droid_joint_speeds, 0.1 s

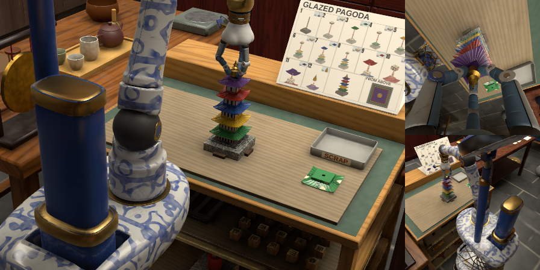R joints -13 18 -20 93 6 71 49, 507 -26 1071, -1 0 -100, 53 -85 -1, 19, tips 0 -17 146, 16 10 146, -13 10 146. Torso joints 523. Base. Camera -944 -722 1777, 76 42 -50, 50 -87 4

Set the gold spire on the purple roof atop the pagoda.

[-0.26, 0.02, -0.32, 0.02, 0.11, -0.03, 2.13, 0.97, 0.000, 0.000, 0.000, 0.000, 0.000, 0.000, 0.000, 0.000, 0.000, 0.000, 0.000, 0.000, 0.00]
